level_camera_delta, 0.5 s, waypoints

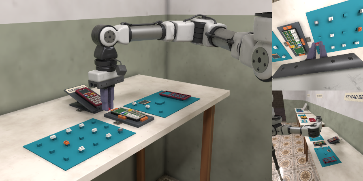R -96 309 862, 0 100 0, -64 0 -77, 12. Base. Camera 386, 0 29 96, 100 1 0

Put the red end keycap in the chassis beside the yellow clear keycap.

R569520582500500499498
